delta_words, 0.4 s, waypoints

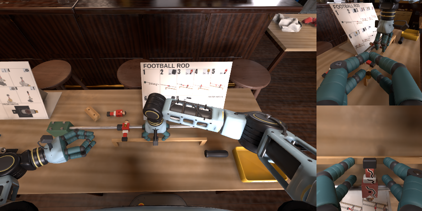R -10 606 270, 0 100 0, -100 0 -2, 49, tips 19 -33 131, 19 32 131, -19 32 131, -19 -33 131. L -248 506 210, 82 27 51, 53 0 -85, 0, tips 19 5 131, 19 -6 131, -19 -13 131, -19 10 131. Base. Head 0 54. Camera 690, 0 81 58, 100 0 0

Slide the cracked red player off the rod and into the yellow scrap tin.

R down 2 tipaway 0 close 5t500505500i500496500m500495500r500505500 L tipaway 0t500492497i500512495m500511496r500488495 B500500500 E500499
